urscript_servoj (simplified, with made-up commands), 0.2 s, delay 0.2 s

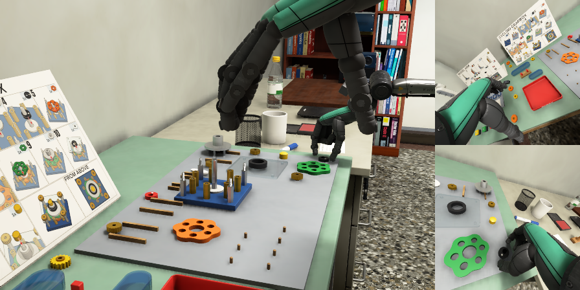R joints 122 126 -109 125 -119 54 -129, 395 -523 29, 16 18 -97, 76 -65 0, 26, tips 15 19 125, 15 76 126, 6 43 74, -10 40 66, -21 39 60. L joints 117 82 -53 126 93 -100 43, 423 292 307, 0 0 -100, -100 0 0, 96, tips 15 12 123, 21 -106 124, 4 -106 125, -13 -107 122, -28 -104 102. Torso joints 129. Base. Camera 401 732 408, 21 -94 -28, -98 -22 1
right: servoj([2.1250, 2.2073, -1.9051, 2.1814, -2.0771, 0.9429, -2.2440])
right: rq_move(187)
right: set_thumb([0.015, 0.019, 0.125])
right: set_index([0.015, 0.076, 0.126])
right: set_middle([0.006, 0.043, 0.074])
right: set_ring([-0.010, 0.040, 0.066])
right: set_little([-0.021, 0.039, 0.060])
left: servoj([2.0370, 1.4284, -0.9279, 2.2003, 1.6241, -1.7530, 0.7560])
left: rq_move(0)
left: set_thumb([0.015, 0.012, 0.123])
left: set_index([0.021, -0.106, 0.124])
left: set_middle([0.004, -0.106, 0.125])
left: set_ring([-0.013, -0.107, 0.122])
left: set_little([-0.028, -0.104, 0.102])
set_torso([0.129])
set_base([0.000, 0.000, 0.0000])

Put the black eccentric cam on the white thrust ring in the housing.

right: rq_move(71)
right: set_thumb([0.015, -0.012, 0.123])
right: set_index([0.016, 0.106, 0.123])
right: set_middle([0.006, 0.044, 0.073])
right: set_little([-0.021, 0.039, 0.059])
set_base([0.000, 0.000, -0.0001])
